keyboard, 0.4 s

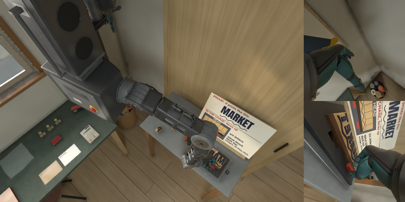R 310 1256 280, 55 72 -42, 66 -7 75, 10, tips 15 29 124, 15 65 125, 7 43 67, -10 41 61. L -341 774 1117, 2 100 1, 51 0 -86, 96, tips 15 12 123, 21 -106 124, 4 -106 125, -13 -107 122. Base. Camera 1300, -5 84 54, 100 6 0

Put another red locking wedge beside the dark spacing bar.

R> r9 middle 0 2 4 ring 0 0 3
